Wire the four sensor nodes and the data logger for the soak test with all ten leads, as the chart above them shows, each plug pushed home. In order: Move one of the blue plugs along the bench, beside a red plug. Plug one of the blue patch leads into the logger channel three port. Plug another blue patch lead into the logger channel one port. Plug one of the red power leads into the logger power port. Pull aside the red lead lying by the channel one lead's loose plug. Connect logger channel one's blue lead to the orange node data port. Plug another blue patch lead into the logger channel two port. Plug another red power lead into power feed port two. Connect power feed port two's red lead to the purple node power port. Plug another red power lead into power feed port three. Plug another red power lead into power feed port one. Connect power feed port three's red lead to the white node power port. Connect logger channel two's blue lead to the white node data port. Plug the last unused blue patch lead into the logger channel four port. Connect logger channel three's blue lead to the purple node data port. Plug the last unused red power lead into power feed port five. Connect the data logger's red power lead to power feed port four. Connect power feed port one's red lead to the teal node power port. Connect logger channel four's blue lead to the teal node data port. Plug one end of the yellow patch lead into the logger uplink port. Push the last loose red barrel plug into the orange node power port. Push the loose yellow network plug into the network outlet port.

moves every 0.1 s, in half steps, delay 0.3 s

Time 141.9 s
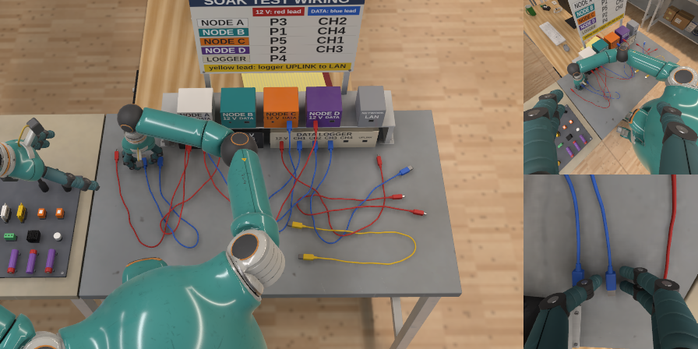C560 R409886482496600505402497479022t500480645i512519647m488519646e482828454 L405752401544578545572501430126t500575645i512426647m488426647e332761354

Ri500495500m500494500
Rt500505500i500495500m500495500
Rt500501500i500495500
Rt500504499i500498499m500497499
Rt500509496i500495497m500494497
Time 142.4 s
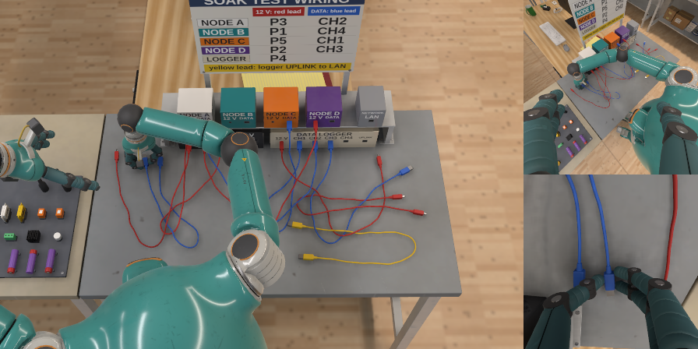C560 R410885482496600505402497479013t500482646i512512647m488513647e482828454 L405752401544578545572501430126t500575645i512426647m488426647e332761354

Rt500515494i500492496m500490496
Rt500515494i500491496m500490496
hold
Rt500513495
hold
hold
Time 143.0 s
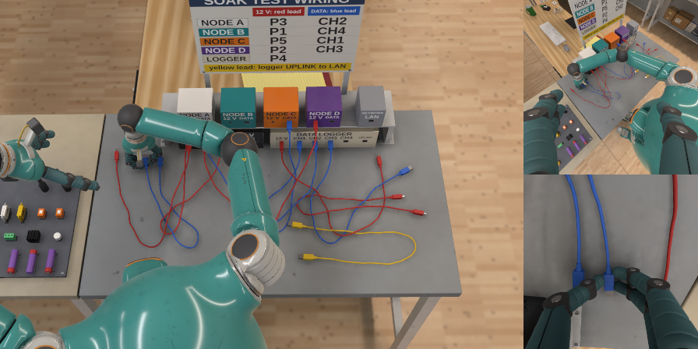C560 R409886482496600504402497479010t500484645i512510646m488510647e482828454 L405752401544578545572501430126t500575645i512426647m488426647e332761354

R498484497t500520491i500486493m500485493
R500458496t500524488i500482491m500482491
R500424493501502502500t500524488m500481491
R503404486500504500500t500519492i500486494m500485494
R505390478500504500500t500517493i500487494m500487494
R513386473500504500500t500518492i500486494m500486493
R535400459498504501500t500521490i500484492m500484492e535450506
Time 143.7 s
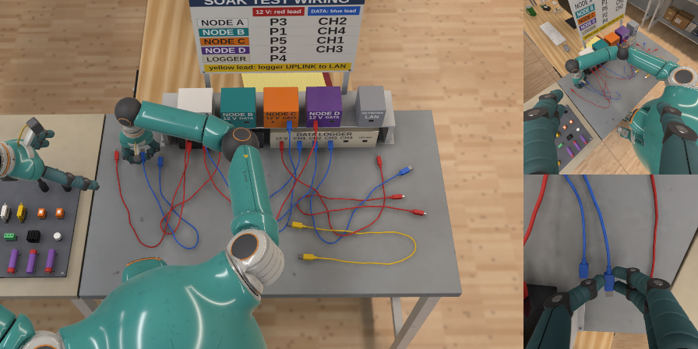C560 R409874481495600505402496480009t500485644i512510646m488510646e483824455 L405752401544578545572501430126t500575645i512426647m488426647e332761354

R557414445498504501500t500523488i500482491m500482491e563444505
R576428433497504499500t500524488i500481491m500481491e578442500
R587436431497504499500e588436494
R596450439497504499500e599448485
R608470451497504499500e607470478
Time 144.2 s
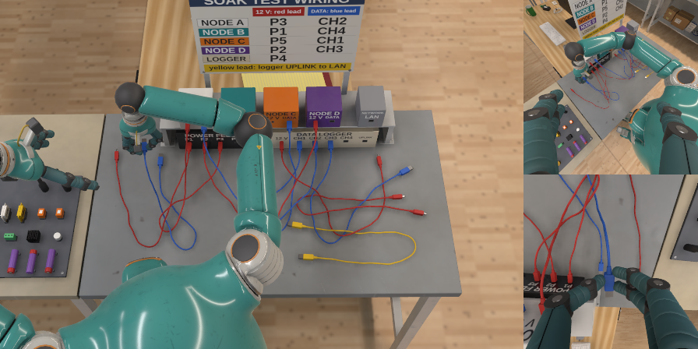C560 R418847470494600506401495484008t500485644i512510646m488510646e491810456 L405752401544578545571501430126t500575645i512426647m488426647e332761354

R620490469497504499500e621484466
R631508483496504498500e631490453
R634512491497504499500e633478433
R634512491497504499500
R633512489497504499500
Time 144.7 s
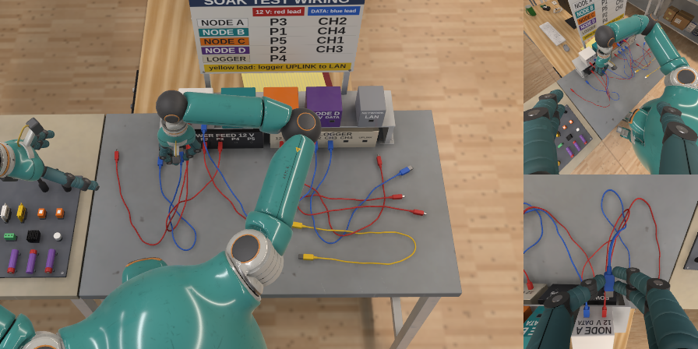C560 R447838456494600505401495487008t500485644i512510646m488510646e519799451 L405753401544578545571500430126t500575645i512426647m488426647e332761354

R631514490499504498500
R632520495500504500500t500518492i500485494m500485494
R629526499500504500500i500486494m500486494
R630532500500504500500
R629534502500504500500t500520490i500483492m500484492e522454392
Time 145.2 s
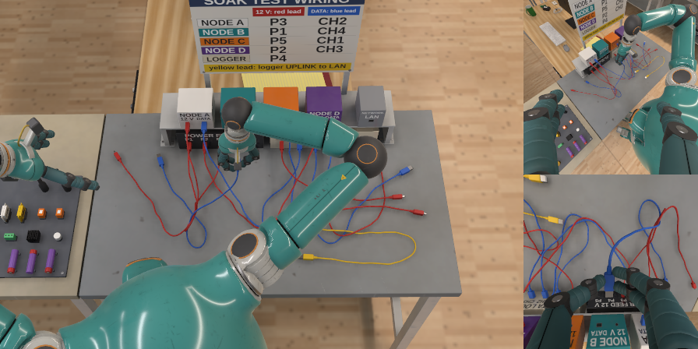C560 R484842453494600505401495491008t500485644i512510646m488510646e553789425 L405752401544578545571501430126t500575645i512426647m488426647e332761354

R630536503500504500500t500522489i500481491m500482491
R628538504t500524488i500480490m500481490
R626538505499504498500m500481491
R621538511
R606542533501502497500
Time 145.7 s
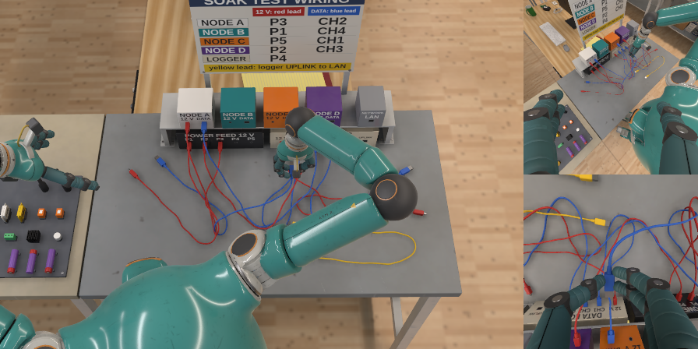C560 R519851453493600505400494495008t500485644i512510646m488510646e563774392 L405752401544578545571501430126t500575645i512426647m488426647e332761354

R587546559t500521490i500483492m500483492
R571552583t500523488i500481490m500482491
R560556595
R540558590
R522556576
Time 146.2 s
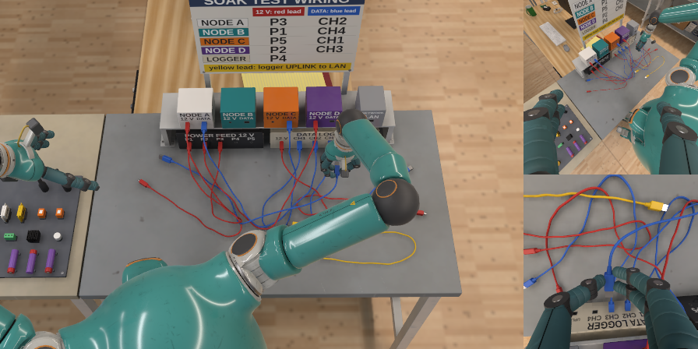C560 R548863462494600504400494497008t500485644i512510646m488510646e563774390 L405752401544578545572501430126t500575645i512426647m488426647e332761354

R506544555
R497532537
R497516518t500521490i500483492m500483492
R499506506t500516493i500486494m500487494
R498500501
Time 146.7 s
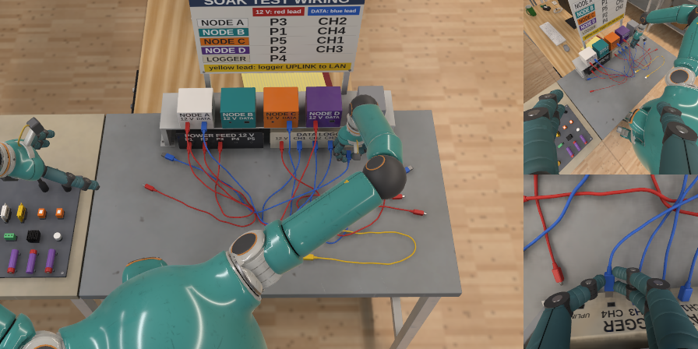C560 R556876482494600504400494497008t500485644i512510646m488510646e561786411 L405752401544578545572501430126t500575645i512426647m488426647e332761354

hold
hold
hold
hold
R499502513502496499500
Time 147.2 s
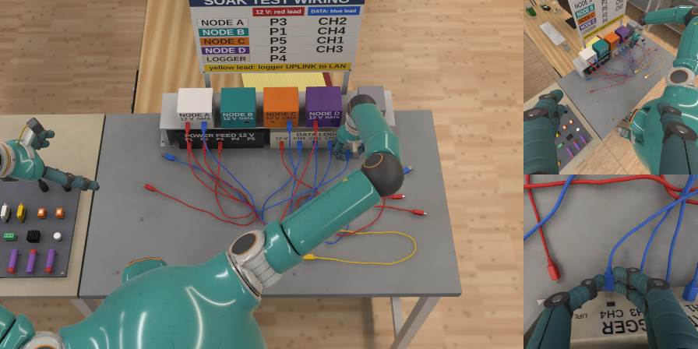C560 R556878483494600505400494497009t500484645i512510646m488510646e561788413 L405752401544578545572501430126t500575645i512426647m488426647e332761354

R498504523503494501500
R497504525501494502500
R498502520
R499500517502498499500
R501498516506500498500
R499498517509500499500t500518492i500485493
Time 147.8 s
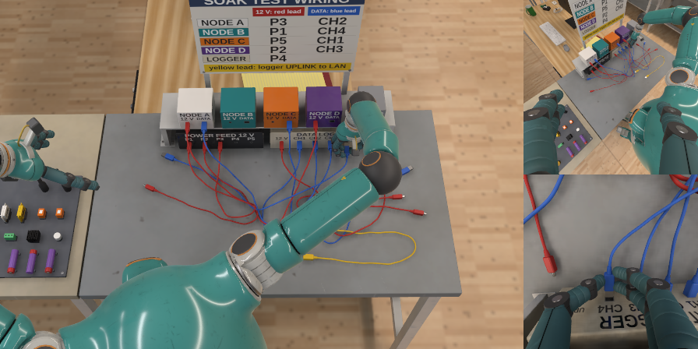C560 R555878487494600505400494493009t500484645i512510646m488510646e560789416 L405752401544578545572501430126t500575645i512426647m488426647e332761354

R498498520509500499500t500520491i500483492m500484493
R499500522t500523489i500481491m500482492
R501498523t500524488i500480490m500481491
R499498522
hold
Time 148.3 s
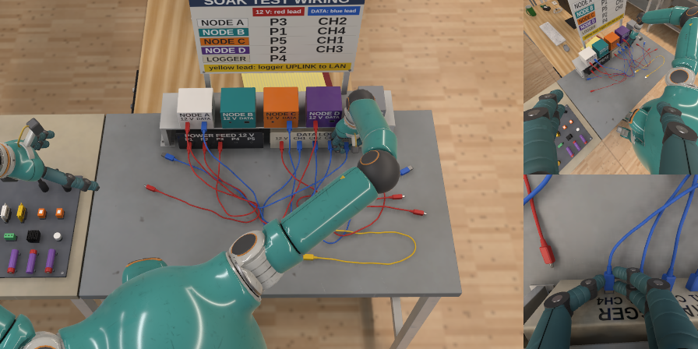C560 R555878490495599509400495493009t500485645i512511646m488510646e559790417 L405752401544578545571501430126t500575645i512426647m488426647e332761354

hold
R499498510504500502500t500512495i500489496m500490496
R499498506t500500499i500499500m500499500
R499496503t500499500i500501500m500501500
R499490498t500498500i500503500m500503500
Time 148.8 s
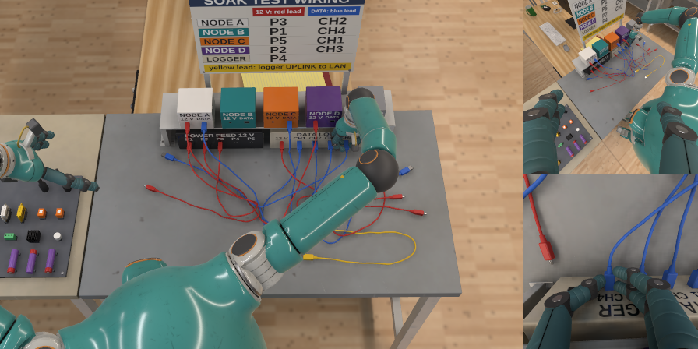C560 R555878491494599509400495493009t500485645i512511646m488510646e559791418 L405752401544578545571501430126t500575645i512426647m488426647e332761354

R500478493t500497500i500504500m500504500
R500464486t500495500i500507500m500509500
R506452480500504500500t500496500m500507500
R512446478499510498500t500499501
R514454484499510498500i500502500
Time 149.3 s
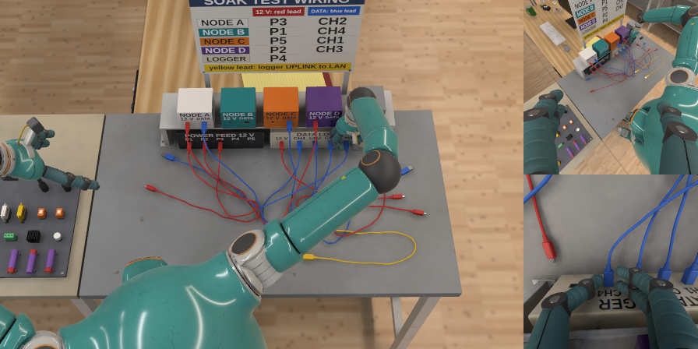C560 R555875491494599510400494493017t500481645i512515647m488514647e560789416 L405752402544578545572501430126t500575645i512426647m488426647e332761354

R515466490498512501500
R525478491498520501500
R541482490497530499500
R565496483496548500500
R584512475496564500500
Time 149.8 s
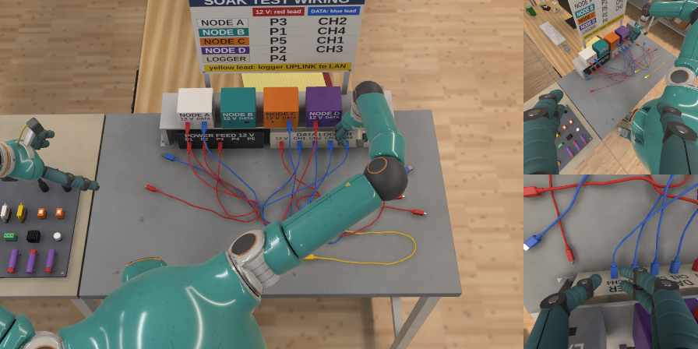C560 R559863486495599511400495502024t500479646i512520647m488520647e562784409 L405752401544578545572501430126t500575645i512426647m488426647e332761354

R601526472496574500500
R607534470496580500500
R597534474496572500500
R583530478497562502500
R562522482498546501500
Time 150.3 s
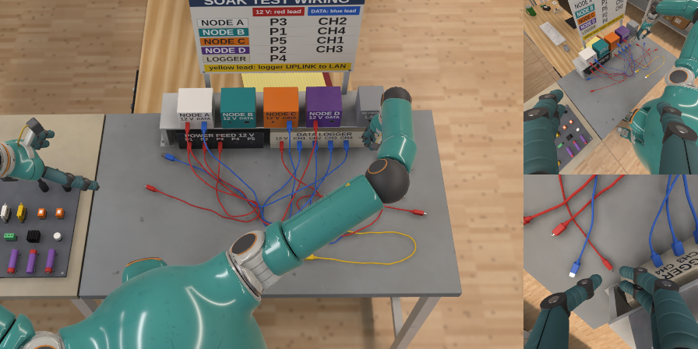C560 R580866480499600508416495555024t500479646i512520647m488520647e562783407 L405752401544578545572501430126t500575645i512426647m488426647e332761354

R542514488499530498500
R520508494500516500500
R508502497
hold
hold
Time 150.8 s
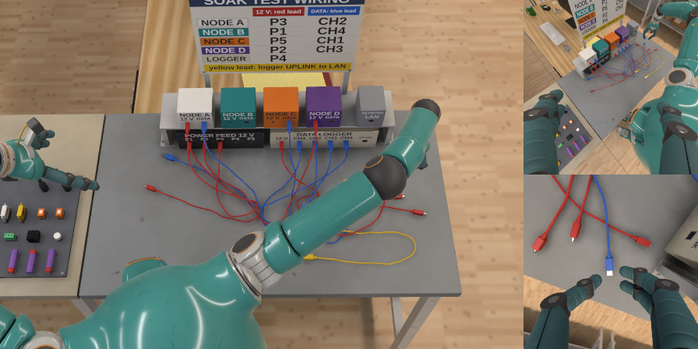C560 R598872475501600505449496586024t500479646i512520647m488520647e562787411 L405752401544578545572501430126t500575645i512426647m488426647e332761354

hold
R496520500499500498500
R490540499
R490554499
R494556499
R496548498
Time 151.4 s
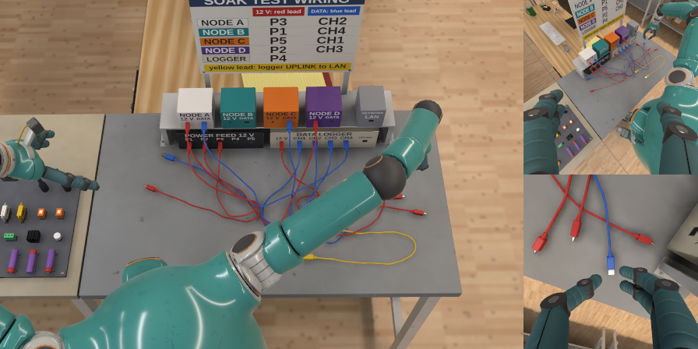C560 R598873475501600505450496587024t500479646i512520647m488520647e562788412 L405752401544578545572501430126t500575645i512426647m488426647e332761354

R499532498
R500514500
Rt500499500
hold
hold
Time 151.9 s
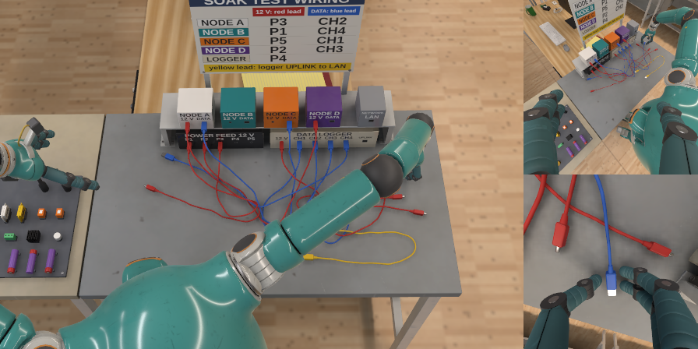C560 R596886474502600505450497587024t500479645i512520647m488520647e561792415 L405752401544578545572501430126t500575645i512426647m488426647e332761354

Rt500498501
hold
Rt500498501i500501500
Rt500497501
Rt500502501i500496500m500495500
Rt500503501i500495500m500494500
Rt500504501i500495500
Rt500505500i500495500m500494500
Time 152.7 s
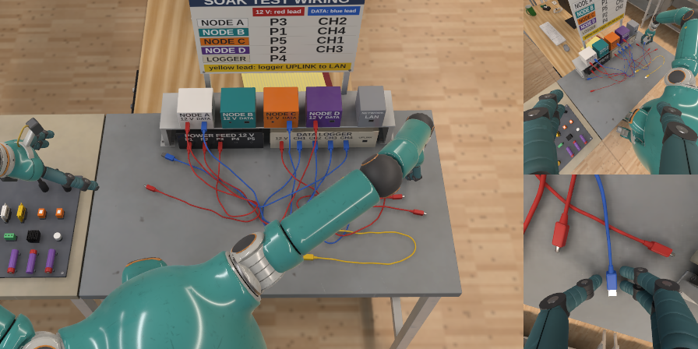C560 R596886474502600505450497587024t500479645i512520647m488520647e561792415 L405752401544578545572501430126t500575645i512426647m488426647e332761354

R498508504t500506500i500495500m500494500
Rt500506500i500495500m500494500
Rt500501500i500498500m500499500
Rt500506497i500496498m500495497
Rt500511495i500492497m500491496
